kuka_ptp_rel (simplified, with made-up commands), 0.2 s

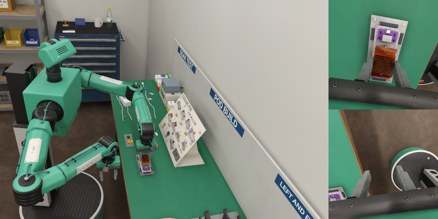R joints 75 80 -78 133 86 -90 -51, 402 -362 112, 1 0 -100, -97 -24 -1, 55. L joints 81 -2 -90 75 -99 88 0, 573 -139 54, 0 0 -100, -97 -23 0, 41. Torso joints 585. Base. Camera 587 -1340 1167, 5 84 -54, 100 1 10

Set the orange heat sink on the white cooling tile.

L: PTP_REL {A1 -0.39, A2 -0.12, A3 -0.30, A4 -0.20, A5 -0.30, A6 -0.39, A7 -0.02}
L: GRIP(35.4)
